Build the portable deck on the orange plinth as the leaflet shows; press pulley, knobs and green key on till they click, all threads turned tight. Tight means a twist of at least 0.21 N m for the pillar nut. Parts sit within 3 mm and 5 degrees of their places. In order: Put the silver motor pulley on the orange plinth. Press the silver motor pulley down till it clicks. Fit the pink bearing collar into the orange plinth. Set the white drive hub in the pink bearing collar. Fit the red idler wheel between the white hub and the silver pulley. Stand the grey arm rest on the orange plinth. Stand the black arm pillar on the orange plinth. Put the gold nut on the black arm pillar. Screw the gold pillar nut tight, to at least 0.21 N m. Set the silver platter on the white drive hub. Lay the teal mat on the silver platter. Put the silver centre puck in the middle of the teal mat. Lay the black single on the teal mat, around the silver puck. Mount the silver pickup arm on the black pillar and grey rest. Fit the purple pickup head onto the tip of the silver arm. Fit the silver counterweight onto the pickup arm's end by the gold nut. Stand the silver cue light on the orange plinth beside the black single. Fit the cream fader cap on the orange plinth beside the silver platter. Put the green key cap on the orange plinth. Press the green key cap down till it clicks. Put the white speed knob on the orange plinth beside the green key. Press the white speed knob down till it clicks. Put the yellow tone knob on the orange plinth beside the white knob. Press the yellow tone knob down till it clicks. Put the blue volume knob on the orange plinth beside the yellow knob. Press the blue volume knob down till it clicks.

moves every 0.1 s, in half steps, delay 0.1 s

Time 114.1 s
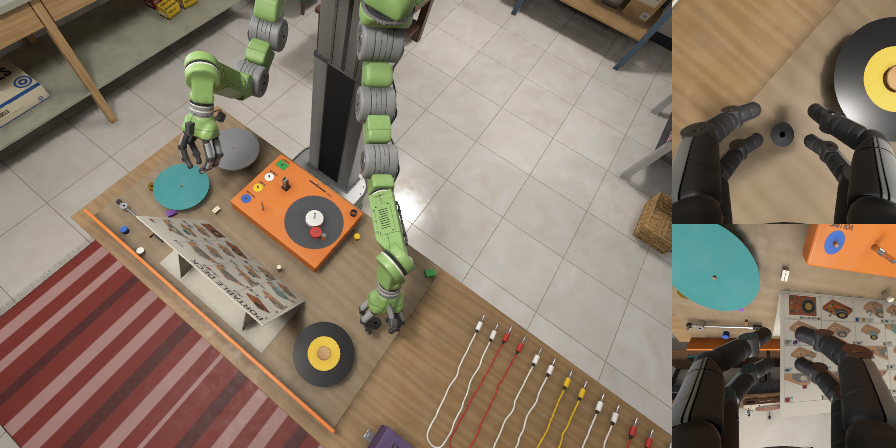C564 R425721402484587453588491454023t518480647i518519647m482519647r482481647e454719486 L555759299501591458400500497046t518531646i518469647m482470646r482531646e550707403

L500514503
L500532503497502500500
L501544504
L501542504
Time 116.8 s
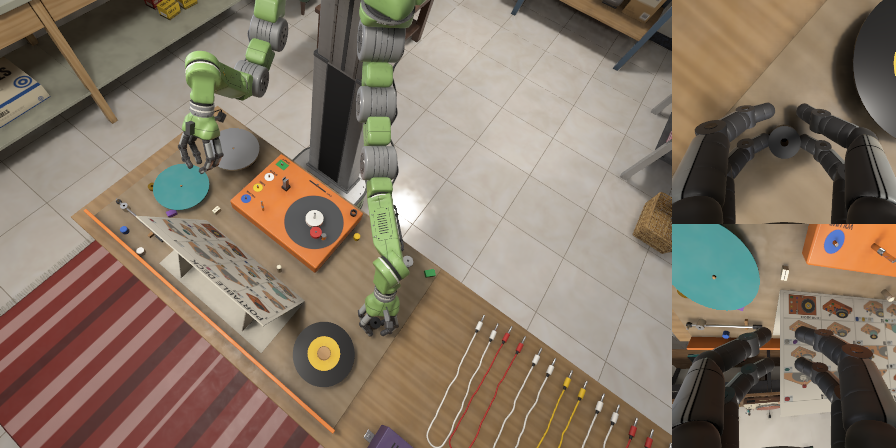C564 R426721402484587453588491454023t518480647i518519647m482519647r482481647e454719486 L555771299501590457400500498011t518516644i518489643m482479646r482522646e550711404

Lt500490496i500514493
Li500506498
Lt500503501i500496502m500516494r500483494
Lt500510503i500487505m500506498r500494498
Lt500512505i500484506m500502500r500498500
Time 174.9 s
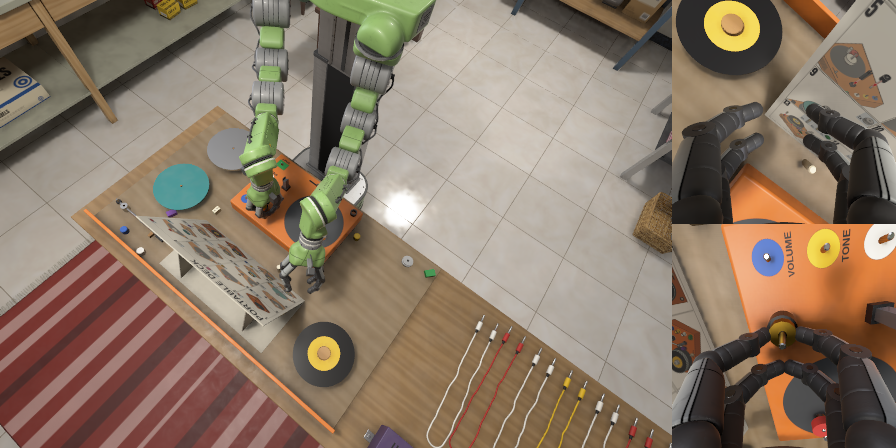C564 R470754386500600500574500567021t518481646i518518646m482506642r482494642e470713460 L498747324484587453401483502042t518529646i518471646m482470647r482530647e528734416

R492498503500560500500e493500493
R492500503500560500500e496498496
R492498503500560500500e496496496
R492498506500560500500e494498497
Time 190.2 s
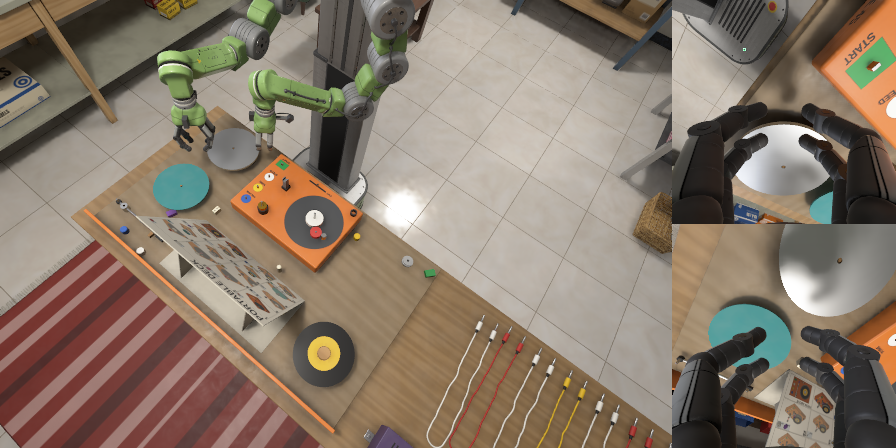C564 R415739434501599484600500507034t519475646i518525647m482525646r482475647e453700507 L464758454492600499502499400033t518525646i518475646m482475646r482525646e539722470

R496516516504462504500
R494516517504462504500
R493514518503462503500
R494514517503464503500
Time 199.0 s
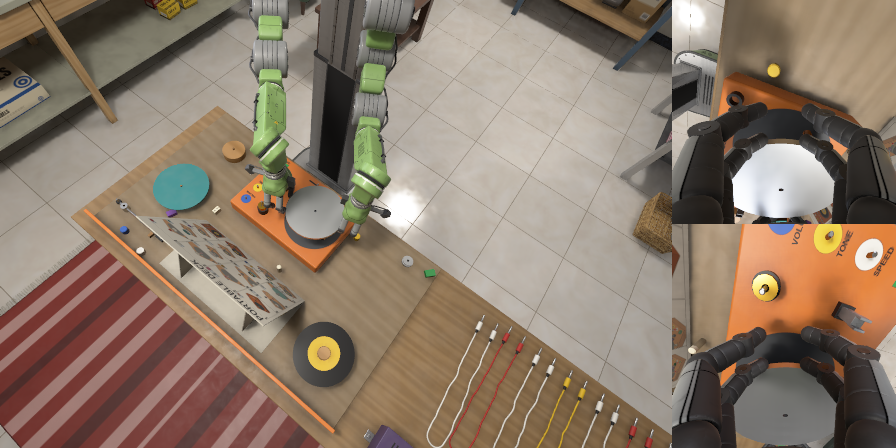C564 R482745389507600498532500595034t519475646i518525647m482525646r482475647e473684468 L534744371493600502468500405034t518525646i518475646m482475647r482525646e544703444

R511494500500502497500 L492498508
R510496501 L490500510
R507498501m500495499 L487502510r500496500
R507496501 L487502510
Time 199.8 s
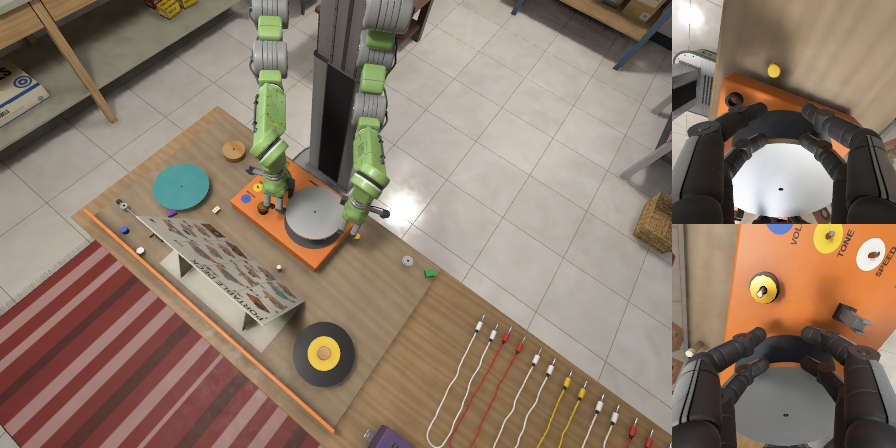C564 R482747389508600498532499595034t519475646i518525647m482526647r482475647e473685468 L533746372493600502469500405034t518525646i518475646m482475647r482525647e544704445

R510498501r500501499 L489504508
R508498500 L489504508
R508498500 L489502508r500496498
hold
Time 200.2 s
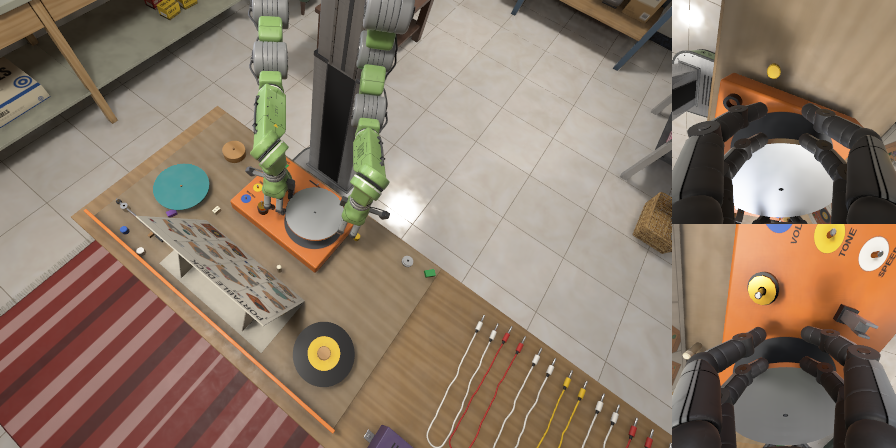C564 R481748390508600498532499595034t519475646i518525647m482525647r482475647e473685469 L533747372493600502469500405034t518525646i518475646m482475647r482525647e544705445

hold
R511490500m500495498
hold
R511494500r500502500 L490500507
R510502499 L490508507
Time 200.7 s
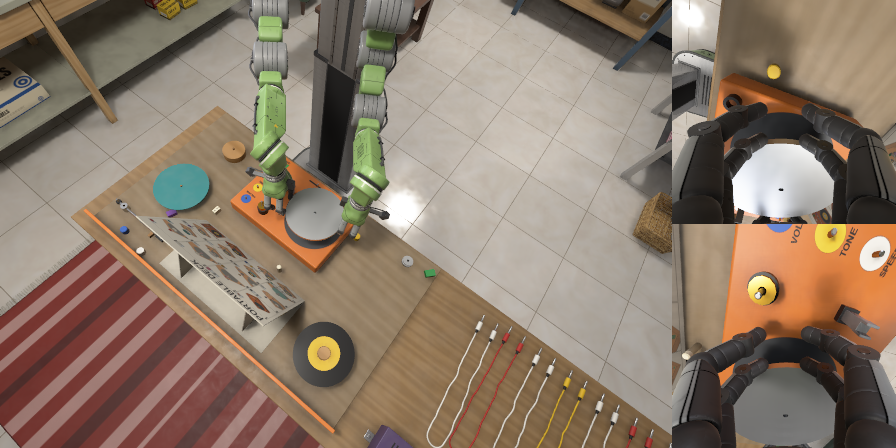C564 R482748390508600498532499595034t519475646i518525647m482525646r482475646e473685469 L534748372493600502469500405034t518525646i518475646m482475647r482525646e544705445

R510508499 L489514508
R508508500 L489514508
R511506500m500495499 L490512507
R511506500 L490512507m500500499
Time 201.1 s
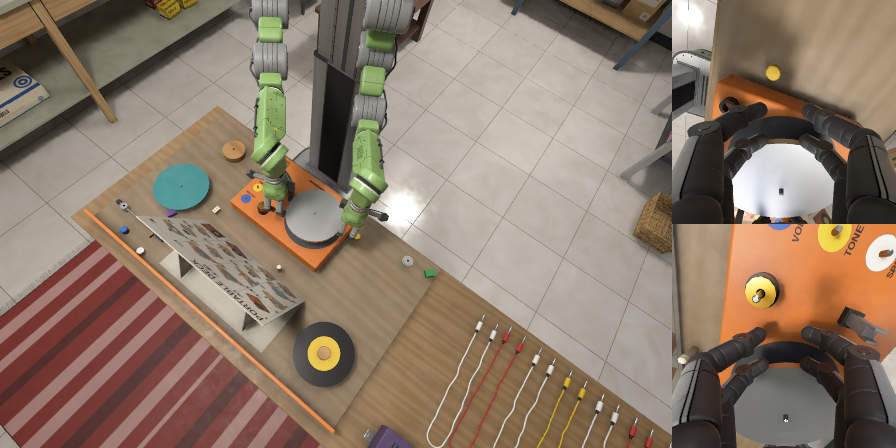C564 R481751389508600498532499595034t519475646i518525647m482525646r482475647e473686468 L533751372493600502469500405034t518525646i518475646m482475647r482525646e544706445

R511506500 L490510510r500496499
R508504500 L490508510
R508500500 L490508510
R510498499r500502499 L490506507
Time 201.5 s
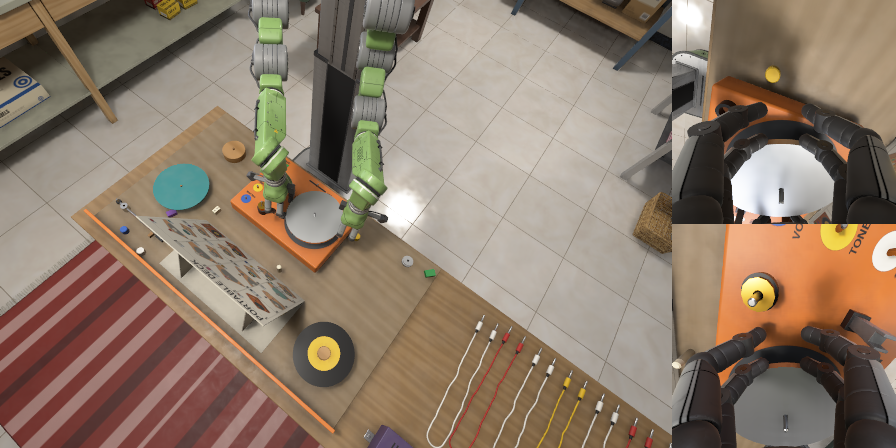C564 R482754390508600498532499595034t519475646i518525647m482525646r482475647e473687468 L534753372493600502469500405034t518525646i518475646m482475646r482525646e544708446

R508496500 L493502507
R503494503 L497498506m500500501
R499492504 L501498504
R494492506 L504496501m500501501
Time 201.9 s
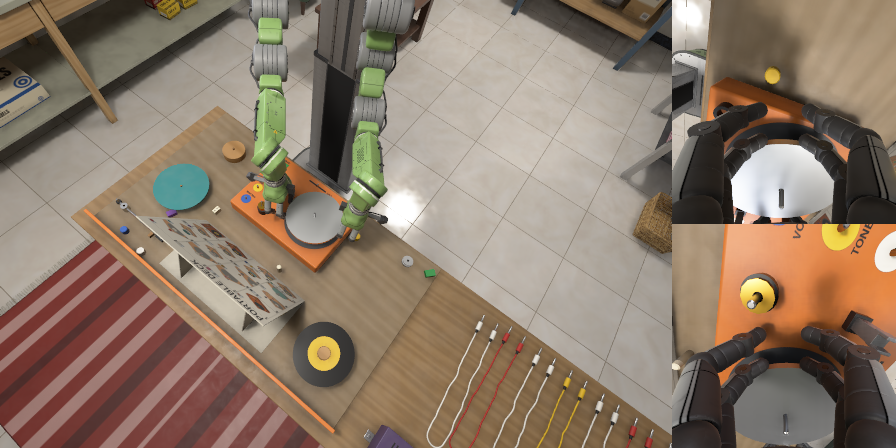C564 R481755390508600498532499595034t519475646i518525647m482524646r482475646e473687468 L534754372492600503468500405034t518525646i518475646m482474646r482525646e545708446

R492494506r500502500 L508496500
R487498507m500499500r500500501 L511496500r500498500
R489498506m500503501r500499501 L511498500r500502501
R493498504m500504501 Lr500503501
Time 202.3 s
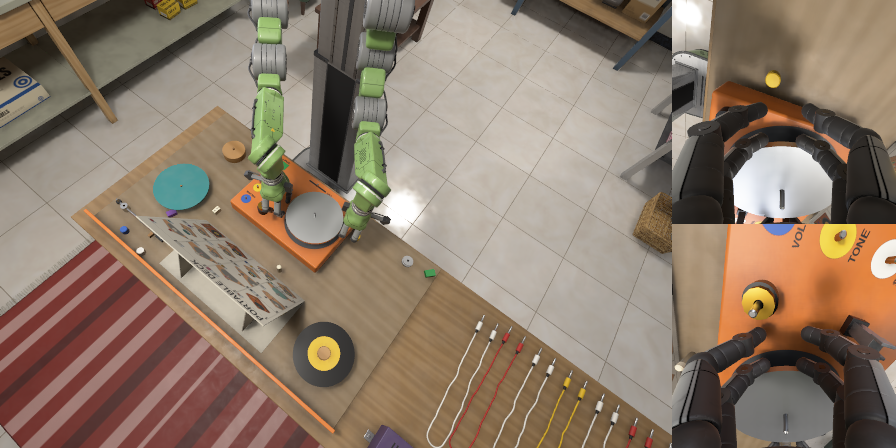C564 R479754390509600497532500595034t519475646i518525647m482521646r482476647e472688469 L536754371492600503468500405034t518525646i518475646m482475647r482522646e545708445

Rr500499500
Lr500502500
hold
Rm500501500
R500498506
R499498507 L499496504
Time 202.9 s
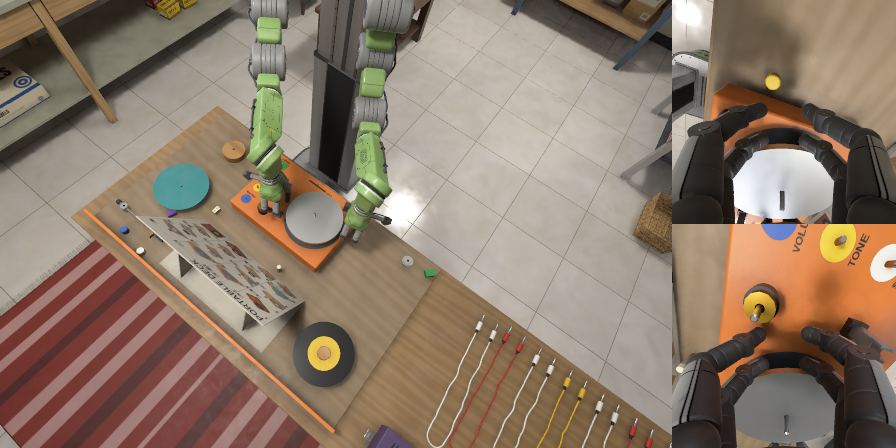C564 R479754390509600498532500595034t519475646i518525647m482525646r482475647e472688469 L536754371492600503468500405034t518525646i518475646m482475647r482525646e545708445

hold
L499498504
hold
hold
R500478503t500502500i500497500m500498500r500503500 L500478503t500498500i500502500m500504499r500498500
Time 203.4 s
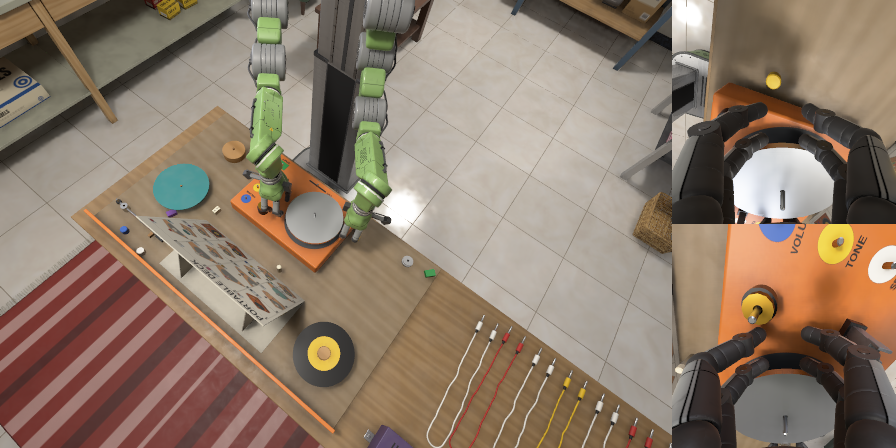C564 R479754391509600498532499595034t519475646i518525647m482525646r482475647e471688470 L536754371492600503468500405034t518525646i518475646m482475647r482525646e545708445

R496458504t500505500i500495500m500495500r500505500 L497456503t500495500i500504500m500506499r500495500
R484438510499502501500i500495500r500505500 L484438504499502501500
R467438518497506503500t500504500i500495500m500495500r500505500 L466438511499506501500t500495500i500504500m500505500r500495500
R438450531496512504500t500504500i500495500m500495500r500505500 L434450516497510503500t500495500i500504500m500504500r500495500
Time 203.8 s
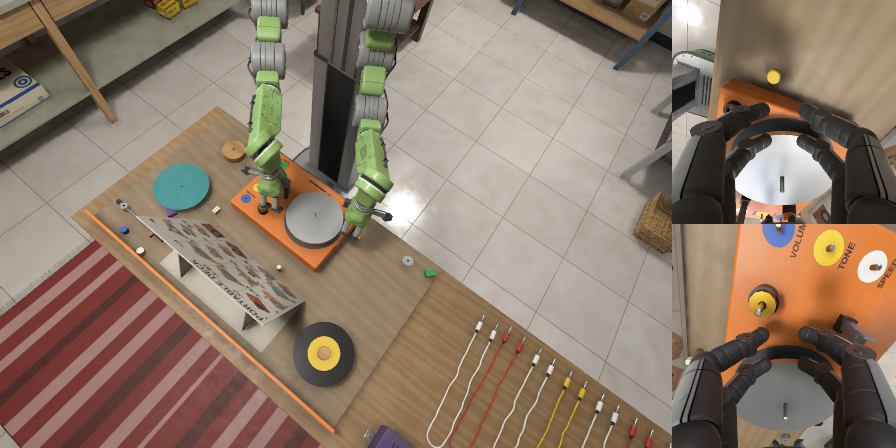C564 R478747391508600497533500594026t519479646i518521647m482521646r482479647e471687471 L535747371491600502468499405027t518521646i518478646m482480646r482521646e545705445

R411472544497514506500t500504500i500495500m500495500r500505500 L404472520497512503500t500495500i500504500m500504500r500495500
R393490551499516504500t500504500i500495500m500495500r500505500e477512523 L385488521497514503500t500495500i500504500m500504500r500495500e472494503
R390498551497516503500t500504500i500495500m500495500r500505500e462518544 L383494521496514504500t500495500i500504500m500504500r500495500
R390500551496516504500t500504500i500495500m500495500r500505500 L385498521496514507500t500495500i500504500m500504500r500495500
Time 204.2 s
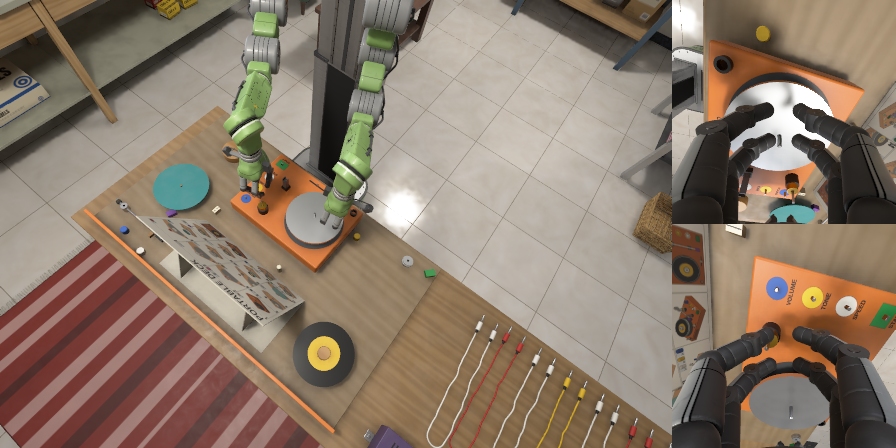C564 R459740399504600493543504590015t519484646i518515647m482515646r482485647e463690481 L514740375490599501459496409015t518514646i518483646m482485646r482515646e539702446

R391502552494516506500t500504500i500495500m500495500r500505500 L387500523496512507500t500495500i500504500m500504500r500495500
R393498551496516507500t500504500i500494500m500495500r500506500 L387498523494512506500t500495500i500504500m500504500r500495500
R391500552497516506500t500504500i500494500m500495500r500506500 L384498523494514506500t500495500i500504500m500504500r500495500
R393502551496516504500t500504500i500494500m500495500r500506500 L384498523494514506500t500495500i500504500m500504500r500495500
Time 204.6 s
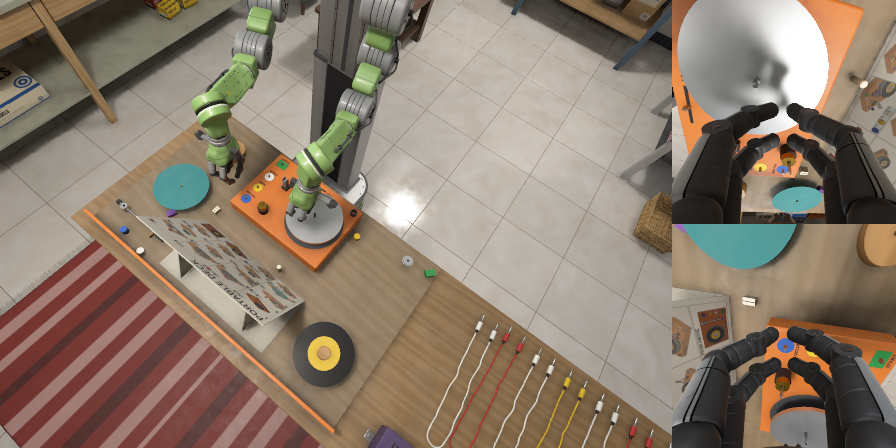C564 R439740408501599489551509585006t519489646i518510647m482511647r482490647e458694488 L494740378487599499452493413006t518509646i518487646m482489646r482510647e534704445

R393506551496516504500t500504500m500495500 L385500521494514506500i500505500m500504500r500495500
R393510551496516504500t500504501 L385504521494512506500i500505500m500505500
R393514551494514506500t500503498i500493497m500494497r500507497 L385506521494512506500i500505500
R395520548493516504500t500514493i500479489m500479489r500522489 L385510521494512506500t500498499i500503499m500503499r500496499
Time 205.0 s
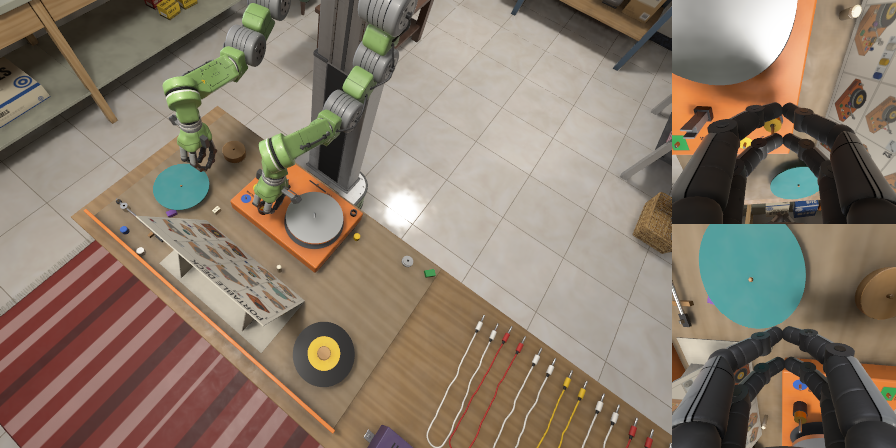C564 R417742418497599486560513579000t519492647i518506648m482507647r482493648e451696495 L470741382484599497444489418000t518505647i518491647m482492647r482506647e524704442

R398528548493516504500t500509496i500486494m500486494r500514494 L387514523493514504500t500495498i500506497m500506497r500493497
R402534547494516503500t500504499i500494498m500493498r500507497 L388520521493514504500
R407540545496514504500t500503499i500495498m500494498r500506497 L390526520494514506500r500493497
R419542538494514506500r500506497 L394532518494512506500
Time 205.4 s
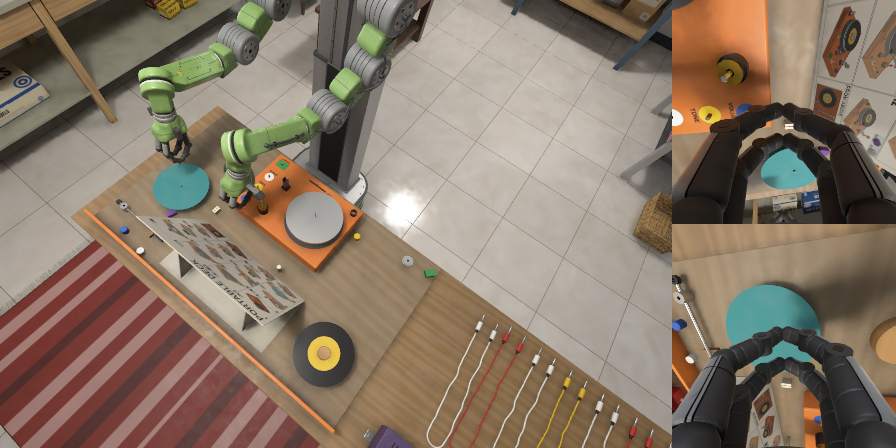C564 R395747427494598482568517571000t519493647i518505647m482506647r482495647e445699500 L446744387483598495437485424000t518504647i518492647m482493647r482506647e513702440

R434544533493512504500t500503498i500495497m500494497r500506497 L401538517494512506500
R451540524494510503500r500506497 L417540516494510506500
R465532518497508503500t500503498 L431540513494510506500
R483518511m500495497r500506497 L448538510494508506500t500497498i500505498m500505498r500494497
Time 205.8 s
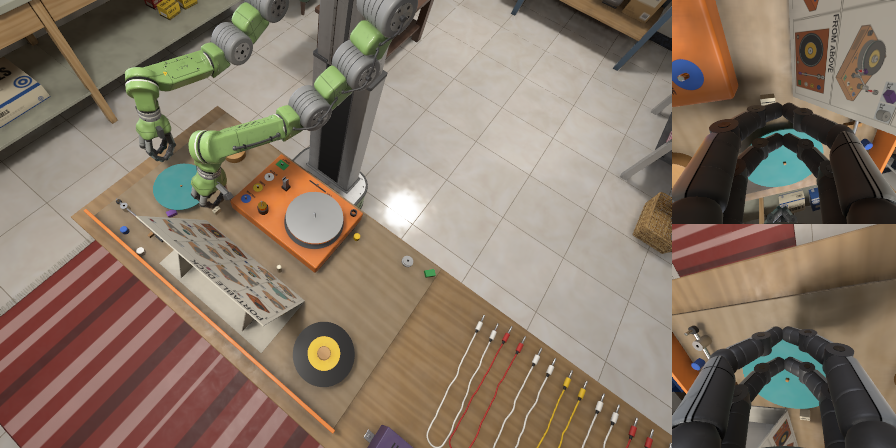C564 R380756434490597479574521564000t519493646i518505647m482506647r482494647e440702503 L425752390480598493431481430000t518504647i518492647m482493647r482505647e501698439

L462534507496506504500
Rr500505497 L482520504
Rt500503499
Ri500496498m500495498 Lr500495498
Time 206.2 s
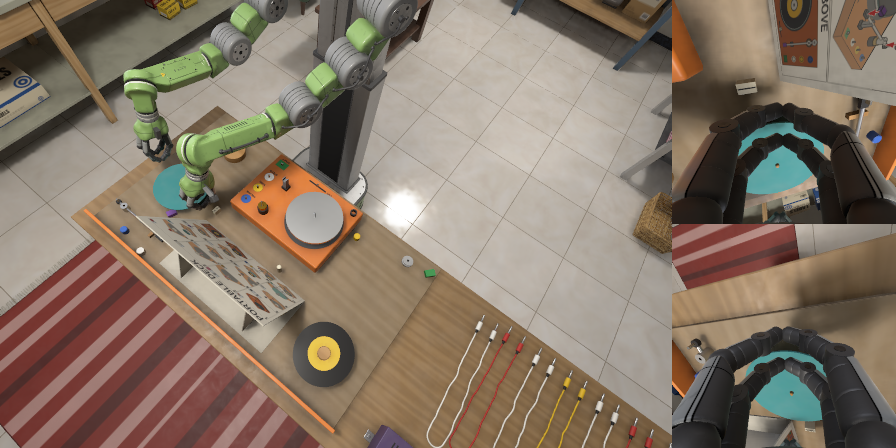C564 R378759435489597479575522563000t519493646i518505647m482507646r482494647e440703503 L416759392478597492428479434000t518505646i518492647m482493647r482505647e495696439

R503498500t500502499 Li500504498m500504498
hold
Rr500505498
R503500500m500496498 L504500499t500497499
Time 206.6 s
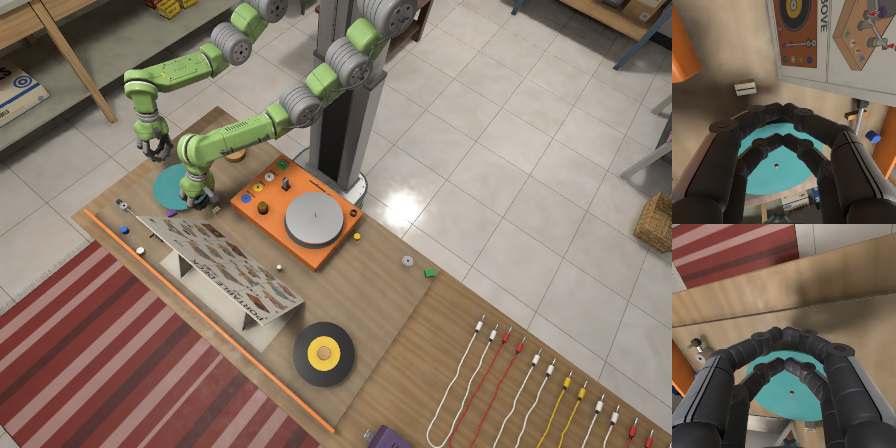C564 R378759435489597479575522563000t519492646i518505646m482506646r482494646e440703503 L416759392478597492428478434000t518504646i518492646m482493647r482505647e496696439

R504500499 L506500497
R506498497 L506500497m500504498
Rr500504498
Lr500496497
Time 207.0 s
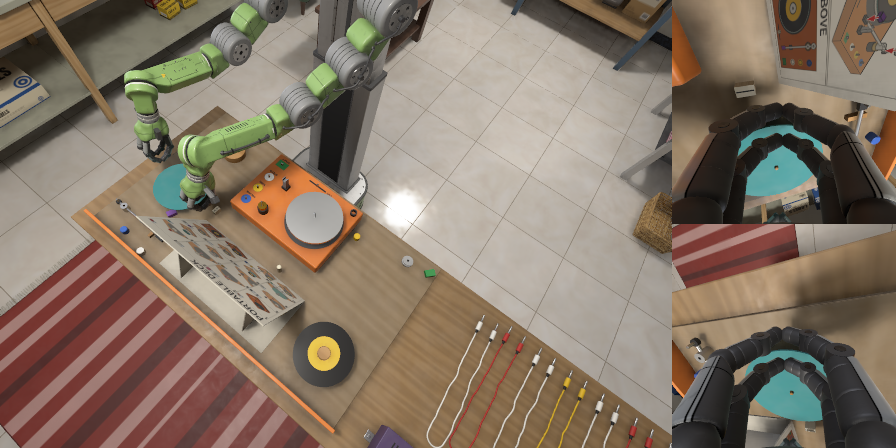C564 R378759435489597479575522563000t519492646i518505646m482507646r482494646e440703503 L417759391478597492428478434000t518504646i518492646m482493647r482505647e496696439

Lt500498498
R501502501 L503502500r500496498
R500516503 L503518500499500501500
R501530504 L504532499
R501536504499500501500 L506536500t500497499
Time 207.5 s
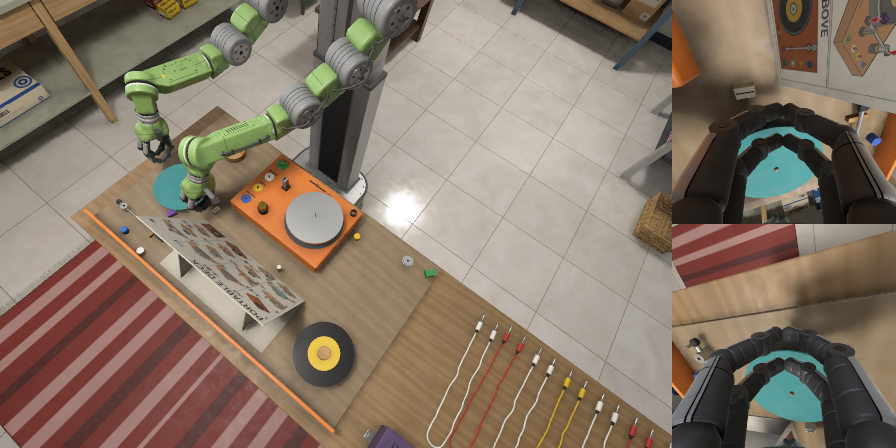C564 R378760435489597479575522563000t519492646i518505646m482506646r482494646e440703503 L417760391477597492428478434000t518505646i518492646m482493646r482506646e496696438

R499534504 L506532497
R500528503 L506528500
R501520501 L504520501
R504510501m500497498r500504498 L501510501r500496498
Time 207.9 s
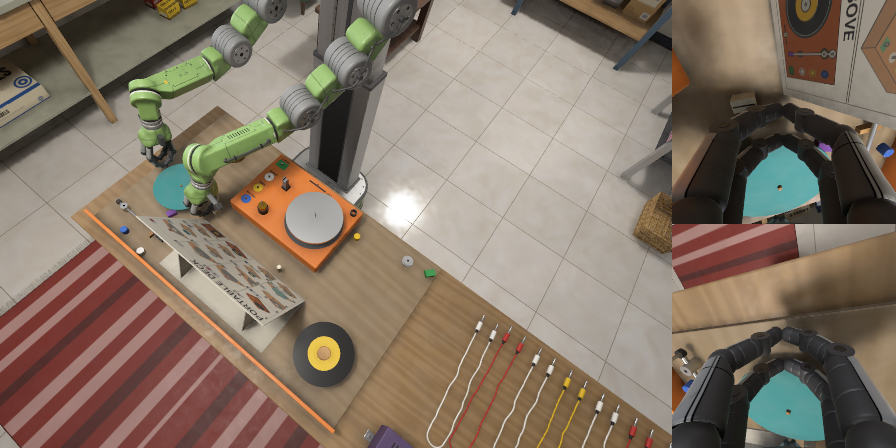C564 R377768435489597479575522563000t519492646i518505646m482506646r482494646e440705503 L417768390477597492428478434000t518505646i518492646m482493646r482506646e496697438

R504504499 L501504504
R507500496 L497500506m500503498
R508498494 L497500508i500503499
R508498494 L497498508
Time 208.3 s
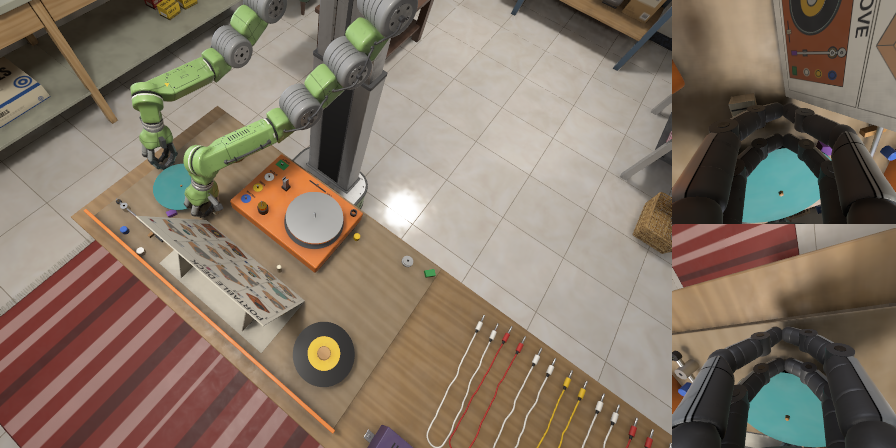C564 R378769435488597479575523563000t519492646i518505646m482507646r482494646e440705503 L417770391477597491428477434000t518505646i518492646m482493646r482506646e495697438

R507498496 L499498507
R507498496 L499498507t500498499
R507498496 L499498507
R507498496
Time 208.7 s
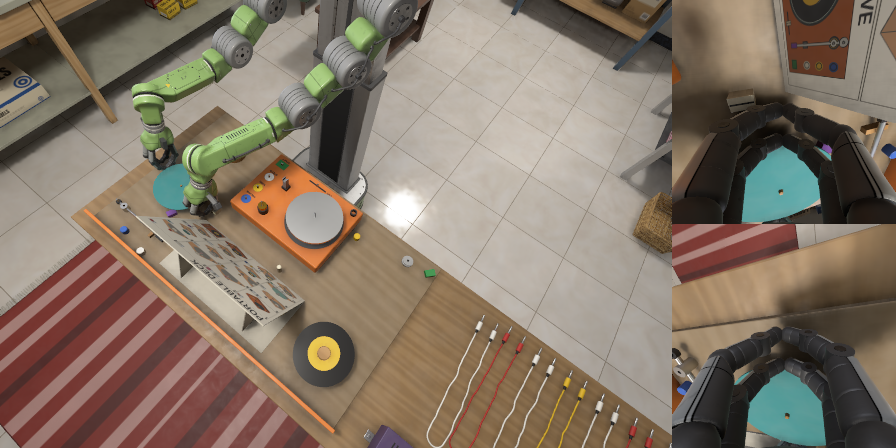C564 R379769434488597479575523563000t519492646i518505646m482507645r482494646e440705503 L416770392477597491428477434000t518505646i518492646m482493646r482505646e495697439

Rr500503498
hold
Ri500497498
R508494497m500497499 L499492507
R508478497 L501476507
R510458493499496499500t500502499 L504458507500498500500
